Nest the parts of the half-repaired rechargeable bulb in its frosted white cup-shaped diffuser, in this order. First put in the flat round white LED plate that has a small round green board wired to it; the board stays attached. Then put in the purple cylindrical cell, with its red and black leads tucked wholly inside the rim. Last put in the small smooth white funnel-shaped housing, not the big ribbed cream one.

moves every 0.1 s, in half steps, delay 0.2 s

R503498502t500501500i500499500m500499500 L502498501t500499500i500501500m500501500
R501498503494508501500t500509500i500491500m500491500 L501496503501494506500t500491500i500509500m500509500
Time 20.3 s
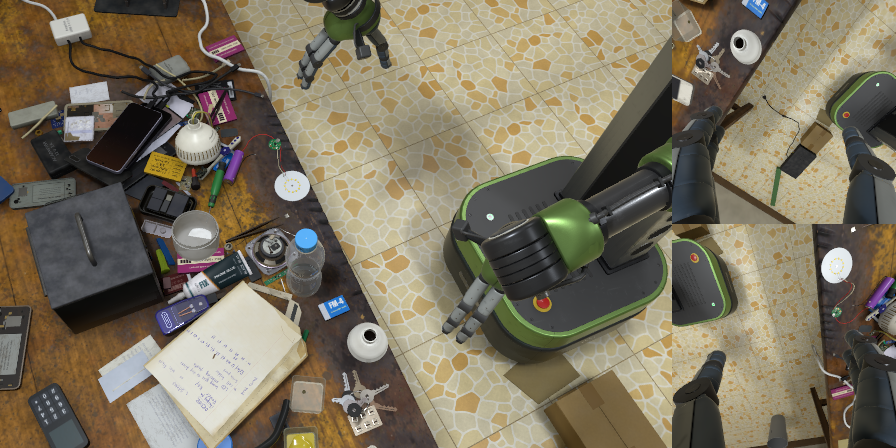C562 R514726445498600496405497469126t500425646i512574647m488574647e574641474 L562726345489599498554508583126t500575645i512426647m488426647e634651373

R498500503485518505500t500512500i500488500m500488500 L499496506501486513500t500488500i500512500m500512500
R495502504479528508500t500511500i500489500m500489500 L497494508502480520500t500489500i500511500m500511500
R495504504475532510500t500510499i500490499m500490499 L496492510502476523500t500489500i500511500m500511500
R492504505473536509500t500511500i500489500m500489500 L497492512503474525500t500489500i500511500m500511500
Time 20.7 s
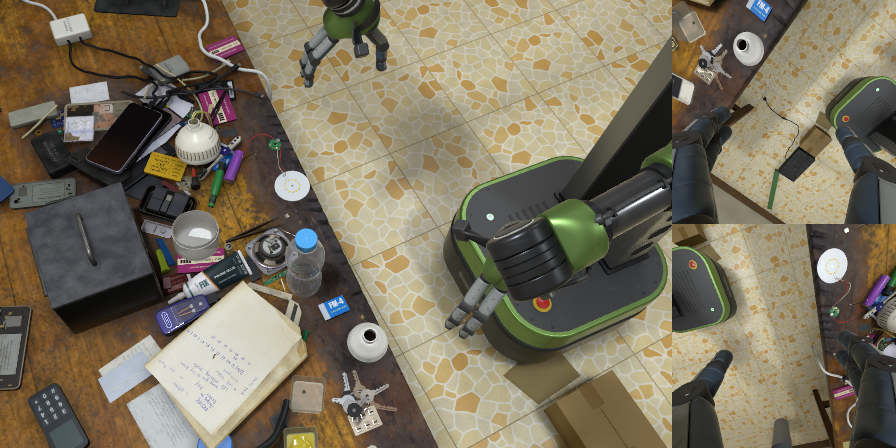C562 R513726445496600491403494476109t500436646i512562647m488562647e576644476 L562725345484599498549510587109t500564646i512437647m488437647e637653374

R493506503471536508500t500511500i500489500m500489500 L497494512503474525500t500489500i500511500m500511500
R492506502470536510500t500512500i500488500m500488500 L495494511503472525500t500489500i500511500m500511500
R492506502472536511500t500511500i500489500m500489500 L494494510503472525500t500489500i500511500m500511500
R493506503472538511500t500511500i500489500m500489500 L494494510505472527500t500489500i500511500m500511500
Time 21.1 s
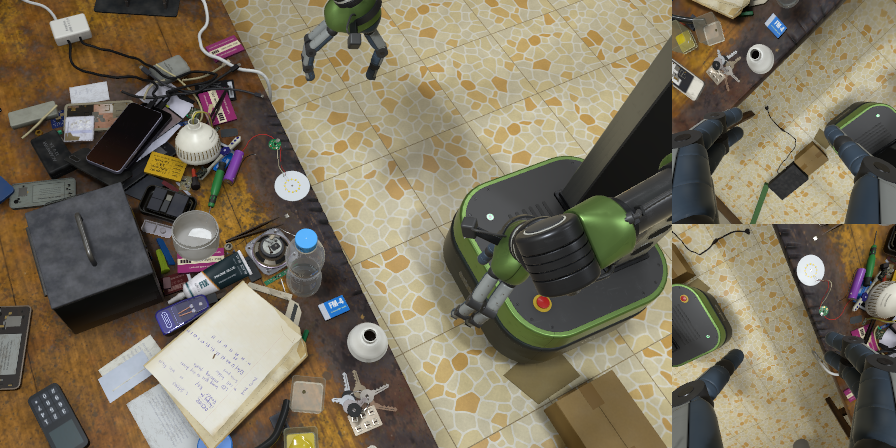C562 R512727445488597478401487497083t500449646i512549647m488549647e581649482 L561724347471596496534514593084t500551646i512450647m488450647e645658377

R493506503472538511500t500511500i500488500m500488500 L495494511505474527500t500489500i500511500m500511500
R493506503470536510500t500512500i500488500m500488500 L495494511503474525500t500489500i500512500m500512500
R493506503470536510500t500512500i500488500m500488500 L495494511503474525500t500488500i500512500m500512500
R493506503470536510500t500512500i500488500m500488500 L495494511503472525500t500496499i500503499m500503499
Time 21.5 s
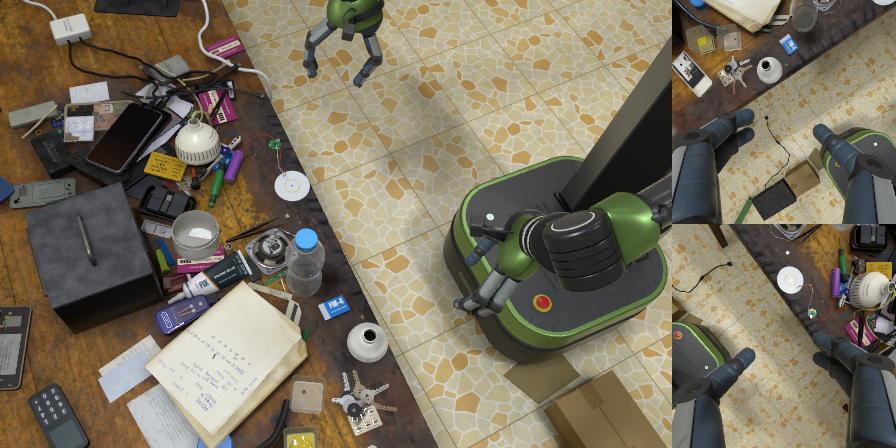C562 R510728445477591467403483520056t500463646i512536647m488536647e588654487 L559724349459591492518516597058t500538646i512463647m488463647e652661381

R493506503472536511500t500509500 L495494511502472527500t500486497i500510498m500510498
R492506502473536509500t500508498i500494499m500494499 L495494511502472527500t500495499i500504499m500504499
R493506500473536509500t500504500i500496500m500496500 L495494511502474527500t500488497i500510498m500510498
R493506500472538511500t500507498i500494499m500494499 L495494511505474527500t500503501i500499501m500499501
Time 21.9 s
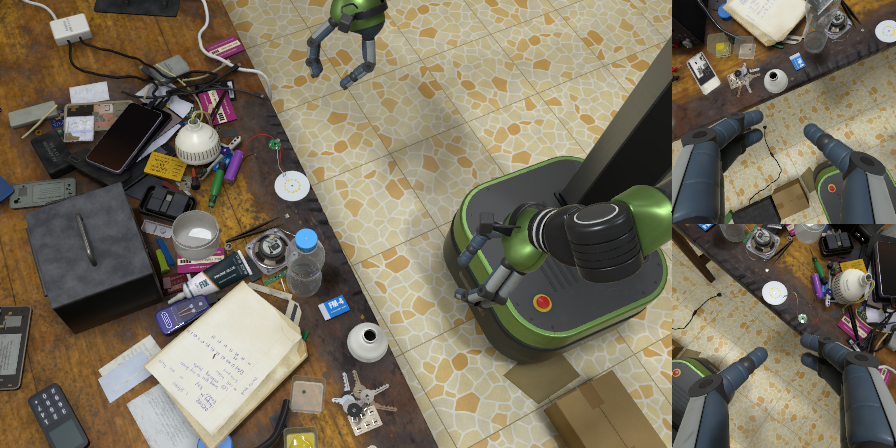C562 R508729445464583458411483543031t500476645i512524647m488524647e594657491 L557723350447584485498516599035t500526644i512473646m488473646e660664386

R494506501472538511500t500515495i500488497m500488497 L493494512505474527500
R494508501472536511500t500503499i500497499m500497499 L494494513503474525500
R494508501472536511500t500508498i500493498m500493498 L494494510503472525500t500503501
R493506500472536511500t500492503i500505502m500505502 L495496511502472527500
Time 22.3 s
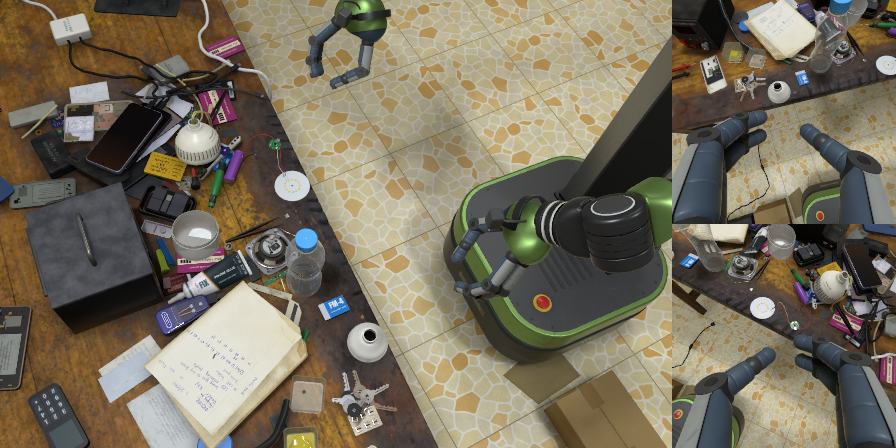C562 R506730445452576455422487561013t500486642i512516645m488516645e601660493 L556722352439577480484513598038t500528645i512473646m488473646e666665390

R493506500470536510500 L494496513502472527500
R493506500470536510500 L494494513502474527500
R493508500472538511500t500497501 L493494512503474525500
R496506500478530510500 L494494510503474525500
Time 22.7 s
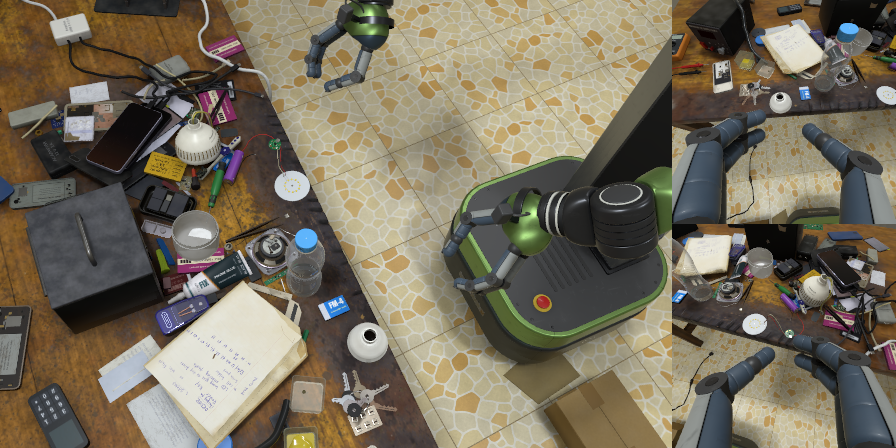C562 R504731445438564455438495578024t500479645i512520647m488520647e607662495 L554721354432567470466508594040t500529645i512472647m488472647e672666394

R497504501487520506500 L494494510503474525500
L496496510503478521500
hold
hold
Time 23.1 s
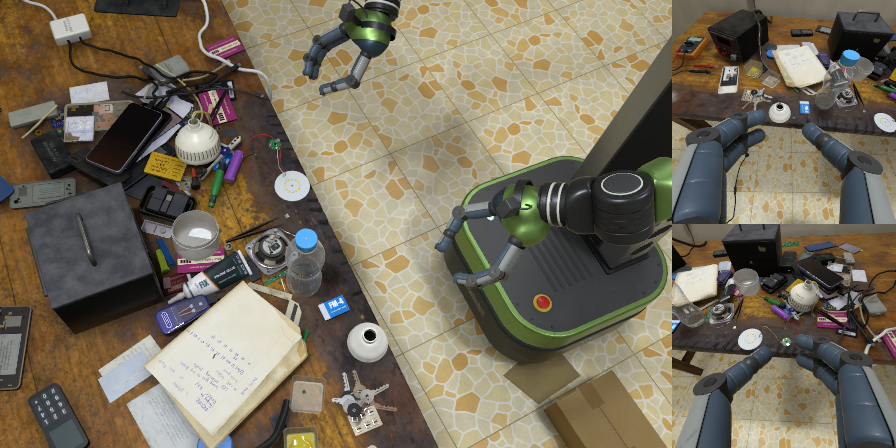C562 R503732445432559457447500585025t500478645i512520647m488520647e610663495 L553720355429560462454502589040t500529646i512472647m488472647e676666397

hold
hold
L502500501499500502500
hold
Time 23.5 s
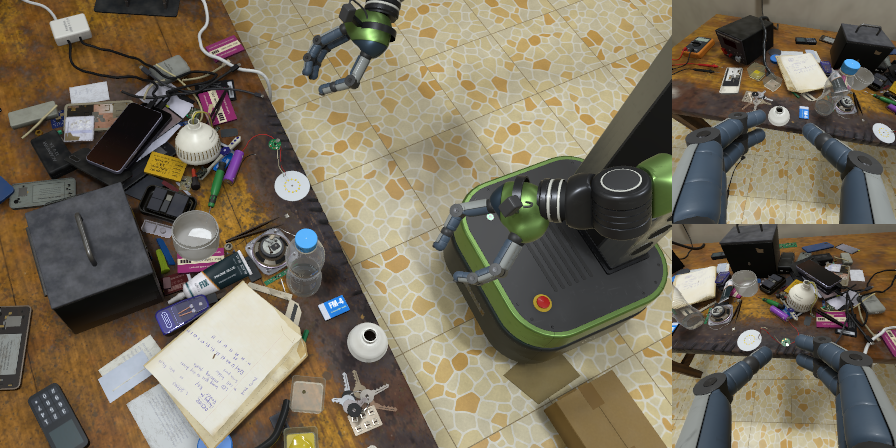C562 R503732445431559458447500585025t500478645i512520647m488520647e610663495 L553720355429558461452500588040t500529646i512472647m488472647e677666397

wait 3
L503498499
R504496500 L504496500
hold
hold
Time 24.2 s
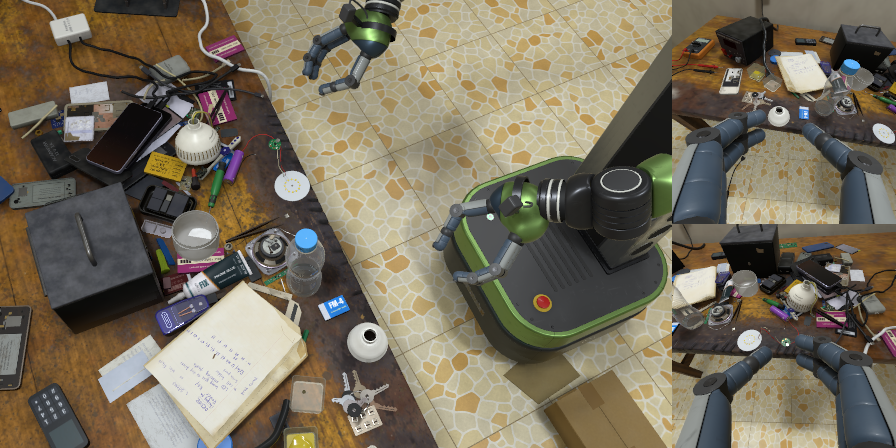C562 R503732445431559457447500585025t500478645i512520647m488520647e610663495 L553720355428557460452500588040t500529646i512472647m488472647e677666397

hold
hold
hold
hold
hold
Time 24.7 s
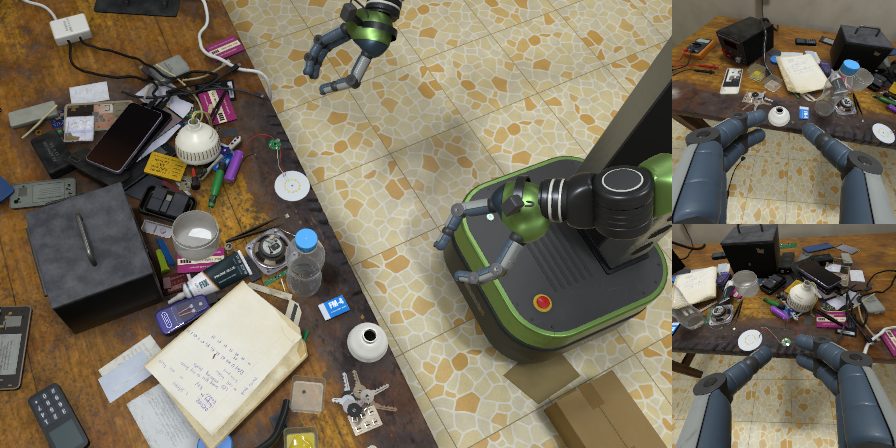C562 R504732445431559457447500585025t500478645i512520647m488520647e611663495 L553720355428557460452500588040t500529646i512472647m488472647e678666397

Re500508500 Le500508500
hold
Re504518500 Le502516501
R502496501e506522501 Le502520501
Re509526501 Le503524502
Re509528501 L502496501e503526502
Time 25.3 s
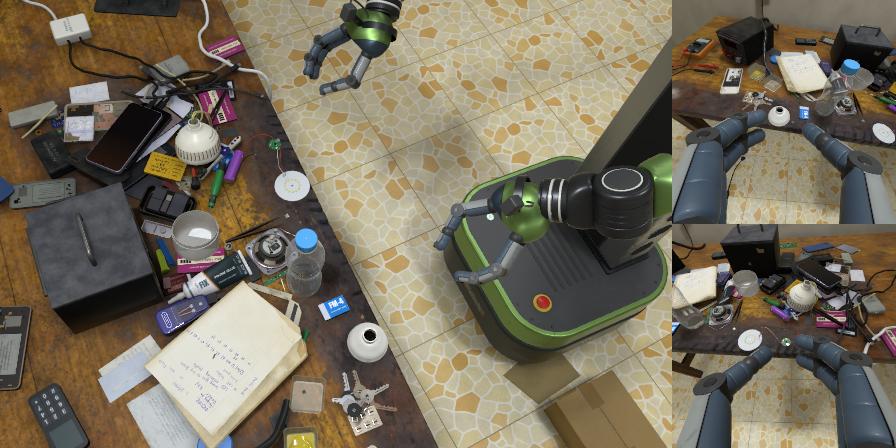C562 R504732445431559457447500585025t500478645i512520647m488520647e612666495 L553720355428557460452500588040t500529646i512472647m488472647e678668397

Re509530501 Le503528502
Re509534501 Le503532502
Re509536501 Le503534502
Re509540501 Le502538501
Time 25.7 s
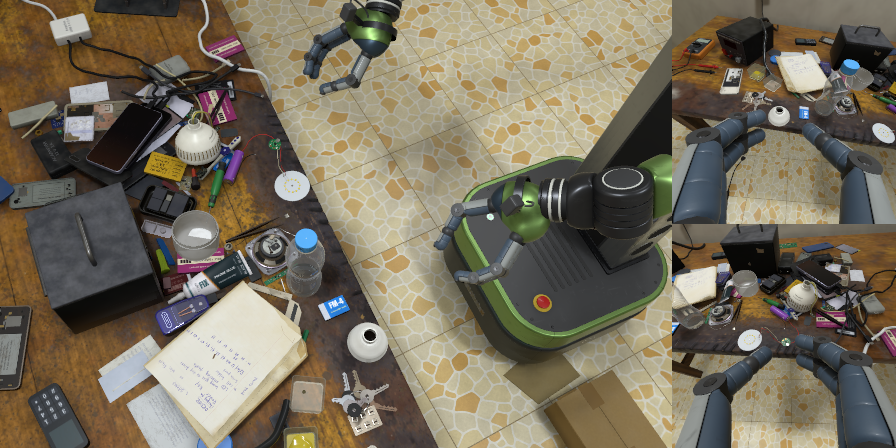C562 R504732445431559458447500585025t500478645i512520647m488520647e614670495 L553720355428557460452500588040t500529646i512472647m488472647e679673398

Re509542501 Le502540501
Re511546502 Le502544501
Re509548501 Le502546501
Re509550501 L503498499e502548501
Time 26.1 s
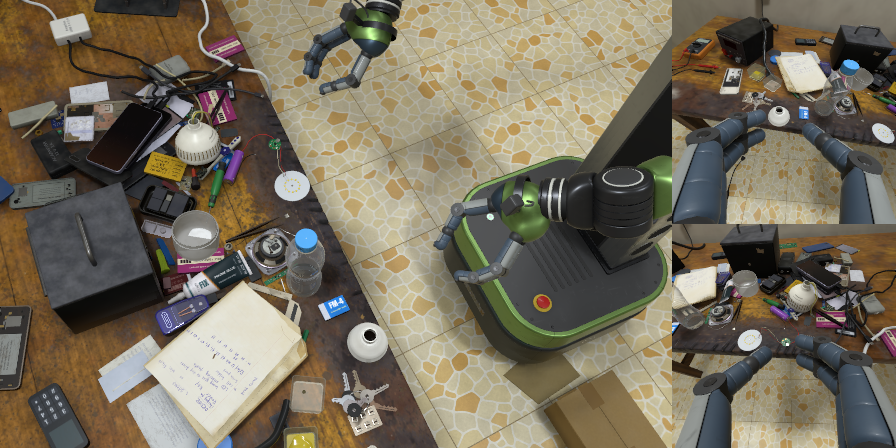C562 R504732445431559458447500585025t500478645i512520647m488520647e616677496 L553719355428557460452500588040t500529646i512472647m488472647e680679398

Re506552501 Le500550500
Re506554501 Le498552499
Re504556500 Le498554499
Re504556500 Le497556498
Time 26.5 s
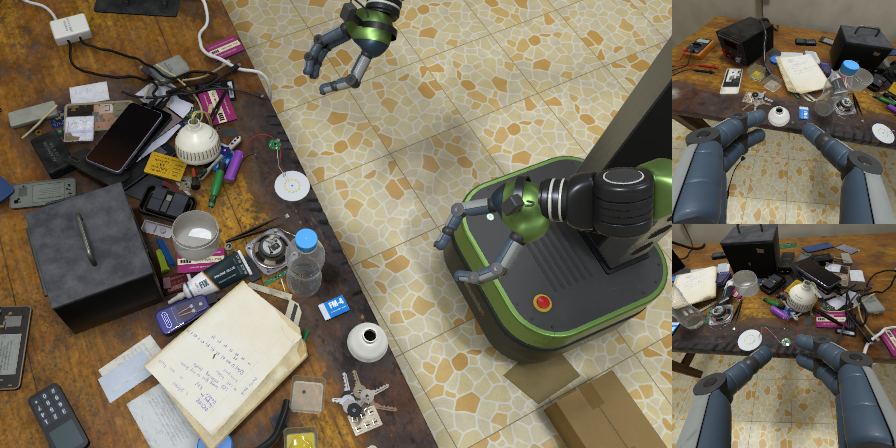C562 R504732445431559457447500585025t500478645i512520647m488520647e617685496 L553719355428557460452500588040t500529646i512472647m488472647e680687398

Re502556501 Le495556497
Re502556501 Le493556496
Re500556500 Le492556497
Re498556499 Le490556496
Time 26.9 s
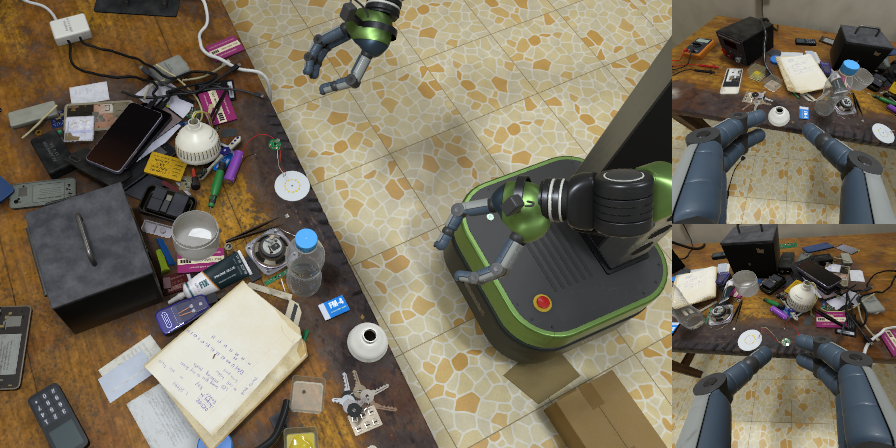C562 R504732445431559457447500585025t500478645i512520647m488520647e618694496 L553719355428557460452500588040t500529646i512472647m488472647e680695398

Re496556500 Le489556495
Re496556500 Le487556494
R500496500e494556499 Le485556493
Re491556499 Le485556493
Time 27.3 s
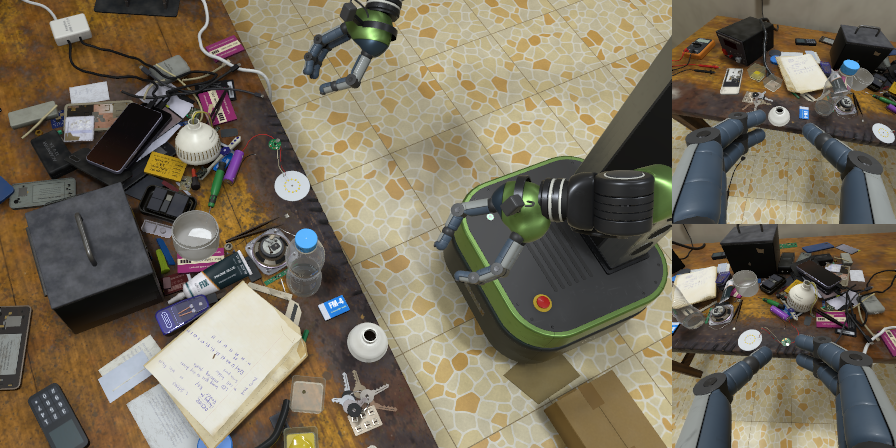C562 R504732445431559458447500585025t500478645i512520647m488520647e618703496 L553719355428557460452500588040t500529646i512472647m488472647e678704398

Re491556499 Le484556492
Re489556498 Le482556491
Re489556498 Le480556490
Re487554499 Le478556491
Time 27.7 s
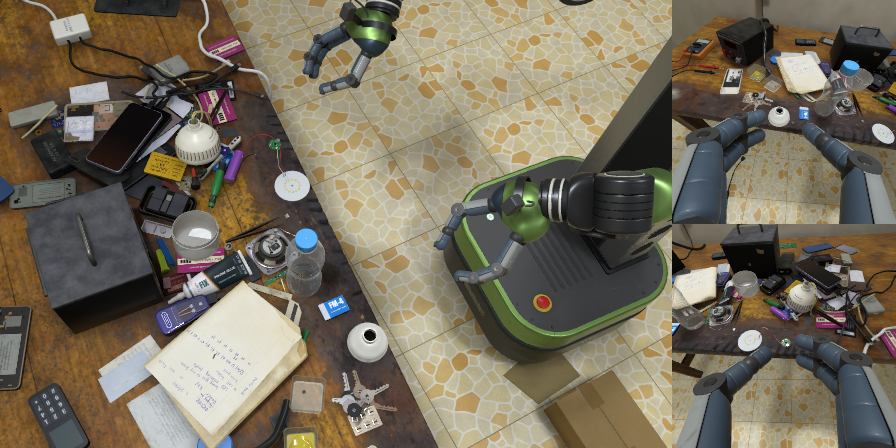C562 R504731445431559457447500585025t500478645i512520647m488520647e617712496 L553719355428557460452500588040t500529646i512472647m488472647e676714397

Re487554499 Le476556490
Re485554498 Le476556490
Re482554498 Le474556489
Re482554498 Le472556487
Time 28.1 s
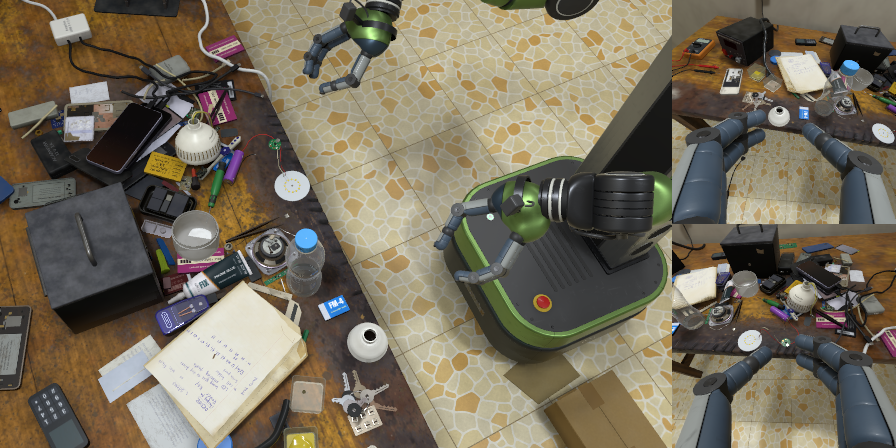C562 R503731445431559458447500585025t500478645i512520647m488520647e615721496 L553719355428557460452500588040t500529646i512472647m488472647e673723395

Re480554497 Le471554486
Re480552497 Le469554485
R502500501e478552498 Le467552484
Re478552498 Le467552484
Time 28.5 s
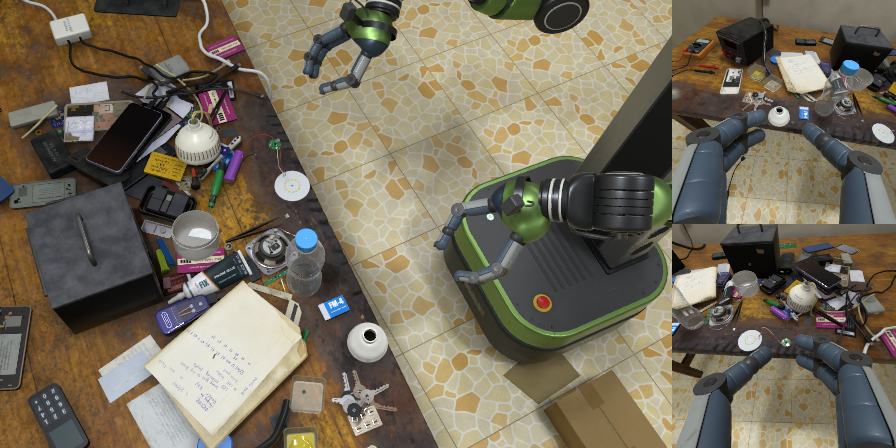C562 R503731445431559457447500585025t500478645i512520647m488520647e612730495 L553719355428557460452500588040t500529646i512472647m488472647e669731393

Re476550497 Le465552485
Re474550496 Le463550484
Re473550497 Le461550483
Re472548496 Le461548483
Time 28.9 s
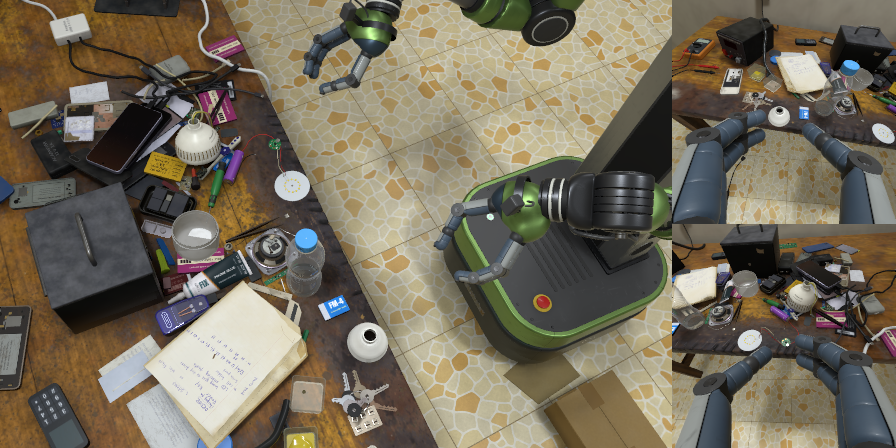C562 R503732445431559457447500585025t500478645i512520647m488520647e609738495 L553719355428557460452500588040t500529646i512472647m488472647e664740391

Re473542497 Le463542484
Re476536497 L502500501e467536484
Re479532496 Le471532486
Re480528497 Le474528489
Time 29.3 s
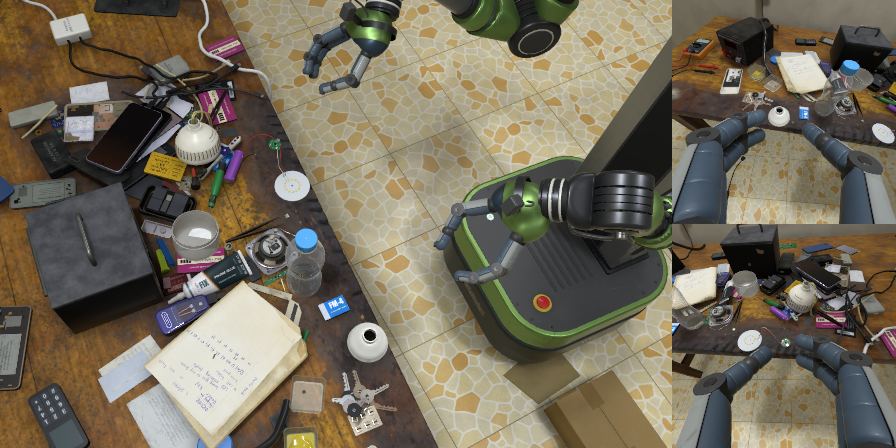C562 R504732445431559457447500585025t500478645i512520647m488520647e605745494 L553719355428557460452500588040t500529646i512472647m488472647e658747388

R503500499e482526498 Le476524490
Re485522498 Le478522491
Re485520498 Le480520490
hold
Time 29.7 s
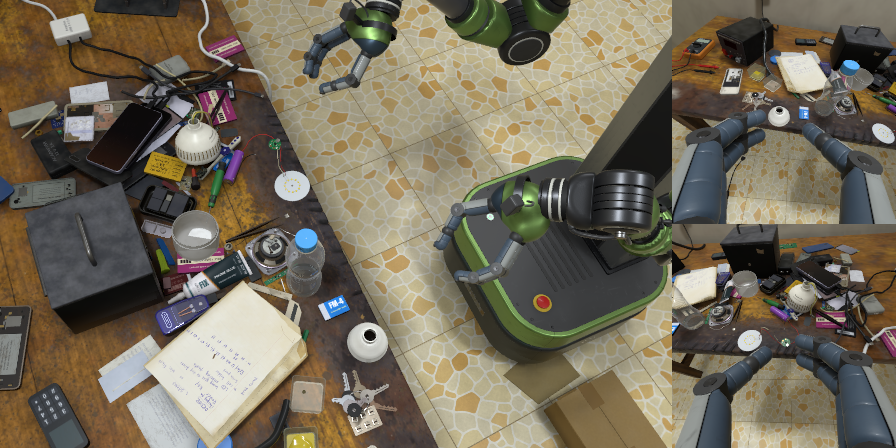C562 R504732445431559457447500585025t500478645i512520647m488520647e602749494 L553719355428557460452500588040t500529646i512472647m488472647e655751386

Re488514500 Le485514493
hold
R502500501e491512499 L503502499e489510495
hold
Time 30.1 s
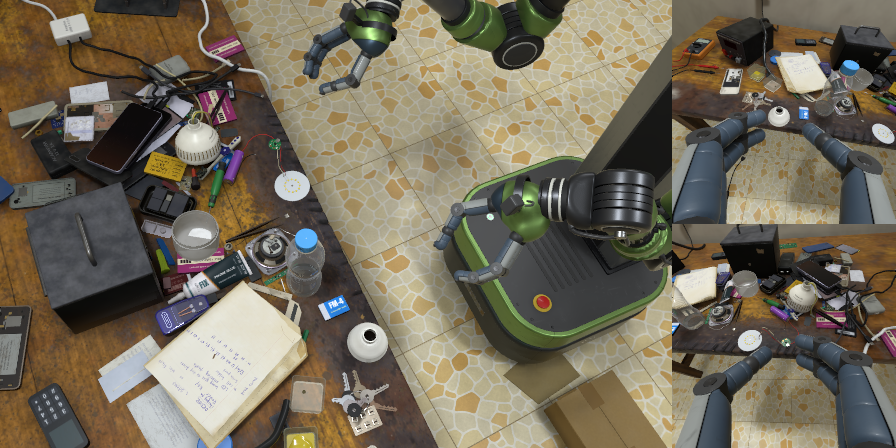C562 R504732445431559457447500585025t500478645i512520647m488520647e600752494 L553720355428557460452500588040t500529646i512472647m488472647e652753385

hold
hold
hold
R492514495500486500500
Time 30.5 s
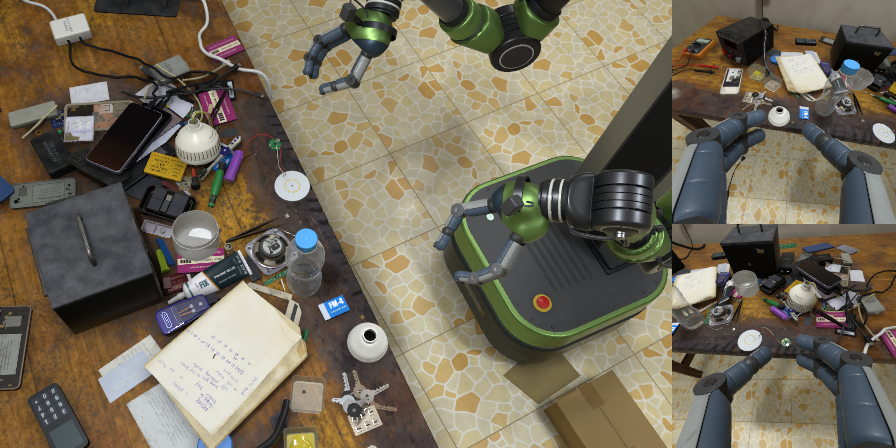C562 R503732445431559457447500585025t500478645i512520647m488520647e600752493 L553720355428557460452500588040t500529646i512472647m488472647e651754385

R483530489501472498500
R475542484501462498500
R473546483501458498500
R471546482501458498500
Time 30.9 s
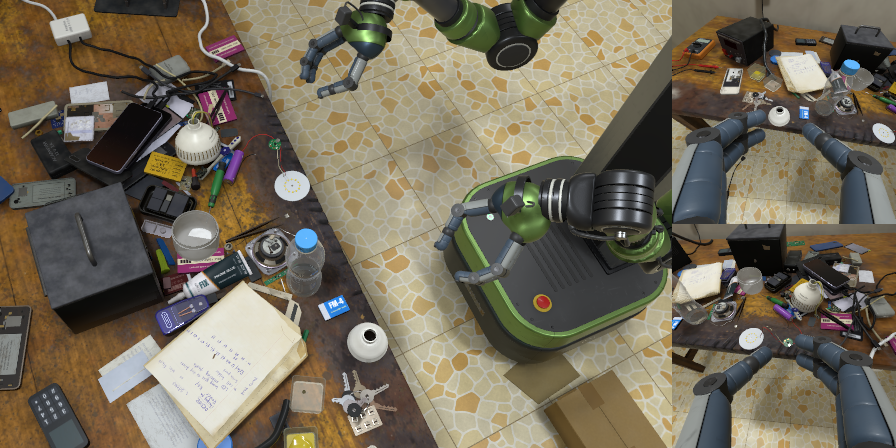C562 R501735444437559450438500578025t500478645i512520647m488520647e596751494 L553720355428557460452500588040t500529646i512472647m488472647e651754385

R471546482501458498500 L502498501
R472546480501456498500
R472546480501456498500
R471546479501456498500
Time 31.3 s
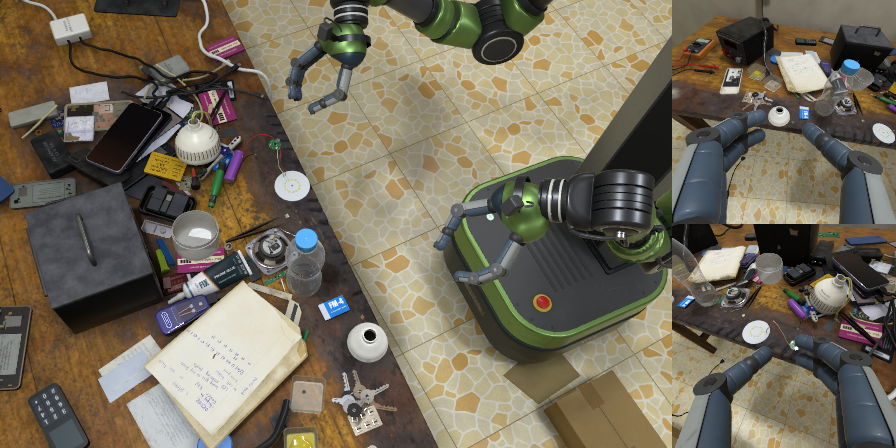C562 R496744440453560436419500559025t500478645i512520647m488520647e588747494 L553720355428557460452500588040t500529646i512472647m488472647e651754385

R472542480501460498500
R482530487501470498500
hold
hold
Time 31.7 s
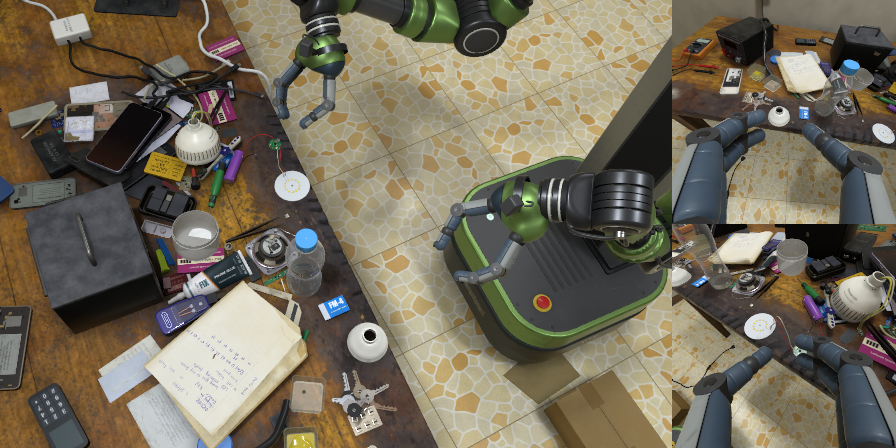C562 R492750437467561428409500542025t500478645i512520647m488520647e578741493 L553720355428557460452500588040t500529646i512472647m488472647e651754385

hold
R500498500
hold
hold
